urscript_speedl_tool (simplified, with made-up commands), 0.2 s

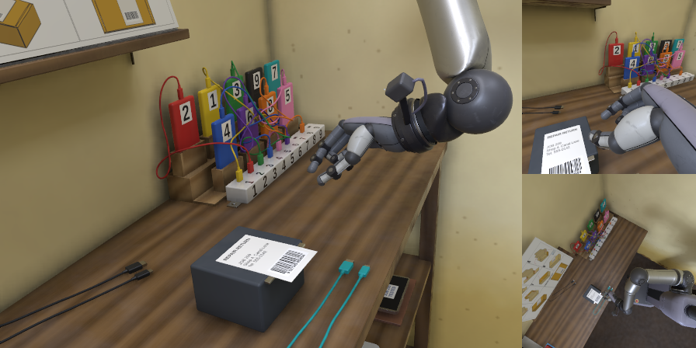R 58 237 576, -75 64 -15, -27 -10 96, 11, tips 13 23 105, 13 55 105, 5 37 62, -9 33 55. Base. Camera 419, -3 38 93, 100 8 0

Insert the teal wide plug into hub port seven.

speedl(in_tool([-0.001, 0.002, -0.001, 0.00, 0.00, 0.00]), a=5)
rq_move(220)
set_thumb([0.000, 0.000, 0.000])
set_index([0.000, 0.000, 0.000])
set_middle([0.000, 0.000, 0.000])
set_ring([0.000, 0.000, 0.000])
set_base([-0.043, -0.016, 0.15])
